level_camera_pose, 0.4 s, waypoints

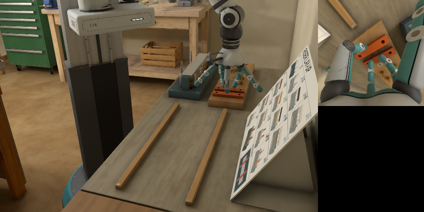R 237 452 1068, 0 100 0, 33 0 94, 42, tips 0 -29 147, 113 -36 129, 17 23 147, -17 24 147, -113 -37 129. Camera 491, -2 44 90, 100 5 0
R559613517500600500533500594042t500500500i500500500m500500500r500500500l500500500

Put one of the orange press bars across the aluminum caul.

R559619517500600500533500594035t500503499i501500500m498497500r502497500
